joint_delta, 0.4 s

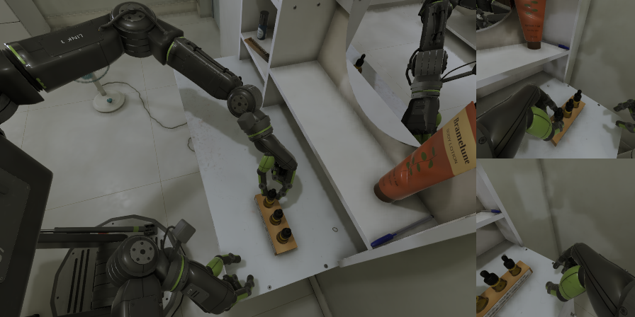R joints 77 33 -100 129 -159 111 -7, 468 -118 56, 65 29 -70, 41 -91 0, 17, tips 15 24 124, 15 69 125, 6 43 74, -10 40 66, -22 39 60. L joints 90 35 -103 81 124 -30 15, 568 29 81, -26 -60 -76, -92 40 0, 8, tips 14 -30 124, 15 -61 126, 7 -45 63, -10 -43 56, -22 -42 51. Torso joints 279. Base. Camera 428 -161 594, 13 50 -86, 98 -19 4

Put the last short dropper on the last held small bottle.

Rt500500500i500500500m500500500r500500500l500500500 L490501509496505501489492t502486496i502514495m500500500r500500500l501500500 B500500500
